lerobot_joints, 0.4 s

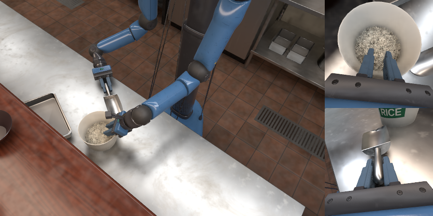R joints 34 -9 80 69 -86 70, 405 -187 20, 48 80 -37, 86 -51 1, 22. L joints -9 15 79 34 -69 122, 593 15 85, 32 -59 -74, -88 -48 0, 24. Torso joints 814. Camera 896 478 1037, -47 -31 -83, -61 79 6
{"right_j1.pos": 34.4, "right_j2.pos": -9.3, "right_j3.pos": 79.6, "right_j4.pos": 68.5, "right_j5.pos": -85.9, "right_j6.pos": 70.1, "right_grip.pos": 23, "left_j1.pos": -9.0, "left_j2.pos": 14.6, "left_j3.pos": 79.3, "left_j4.pos": 34.5, "left_j5.pos": -69.1, "left_j6.pos": 122.3, "left_grip.pos": 25, "t1.pos": 814.3}

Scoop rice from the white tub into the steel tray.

{"right_j1.pos": 34.3, "right_j2.pos": -9.3, "right_j3.pos": 79.7, "right_j4.pos": 68.5, "right_j5.pos": -85.9, "right_j6.pos": 70.2, "right_grip.pos": 0, "left_j1.pos": -4.5, "left_j2.pos": 14.1, "left_j3.pos": 80.0, "left_j4.pos": 37.4, "left_j5.pos": -74.3, "left_j6.pos": 115.0, "left_grip.pos": 26, "t1.pos": 814.3}
